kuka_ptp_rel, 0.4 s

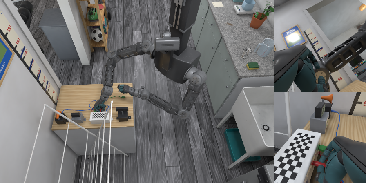R joints 57 51 -70 96 38 -65 109, 641 -256 31, 24 42 -88, 67 -72 -16, 0, tips 16 36 106, 18 56 109, 7 45 63, -10 43 56. L joints 24 9 -57 112 2 -20 24, 440 -213 196, 47 -73 -49, -26 42 -87, 11, tips 18 -28 106, 17 -66 108, 6 -43 74, -10 -40 66. Torso joints 312. Base. Camera 975 535 1524, -39 -39 -83, -68 73 -2

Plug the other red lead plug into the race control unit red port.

R: PTP_REL {A1 -0.34, A2 1.30, A3 -0.04, A4 0.67, A5 0.94, A6 1.09, A7 -1.95}
R: SET_thumb({thumb_x 0.2, thumb_y 1.3, thumb_z -0.7})
L: PTP_REL {A1 -0.23, A2 -0.14, A3 -0.03, A4 0.07, A5 -0.18, A6 -0.07, A7 -0.03}
L: GRIP(11.7)
